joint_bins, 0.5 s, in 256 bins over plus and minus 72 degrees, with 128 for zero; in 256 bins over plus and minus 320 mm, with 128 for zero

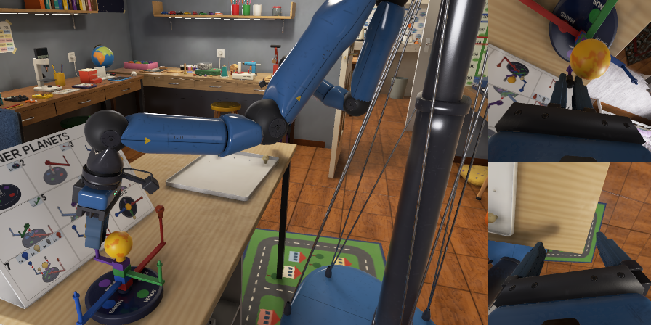R joints 12 4 111 0 -106 133, 476 -298 139, 16 -3 -99, 56 -82 12, 94. L joints 56 32 69 5 -88 -26, 427 691 128, 19 13 -97, -50 87 2, 15. Torso joints 688. Base. Camera -106 1075 535, 44 -81 -38, -88 -48 2

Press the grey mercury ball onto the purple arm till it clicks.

128 128 128 128 128 128 255 126 132 120 124 127 129 79 128 128 128 128
